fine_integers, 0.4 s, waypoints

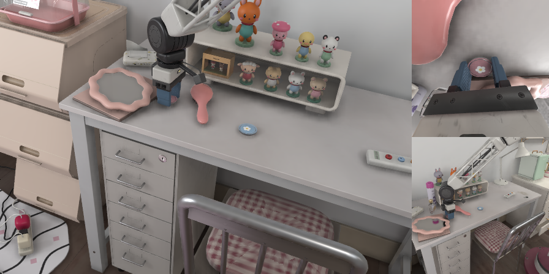R 984 214 19, 0 0 -100, -64 77 0, 42. Camera 75 593 618, 70 -39 -60, -44 -90 8
98408,21402,1920,10750,-29515,-45,4244

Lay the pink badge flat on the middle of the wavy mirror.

100602,24565,7224,10650,-29504,-28,3644
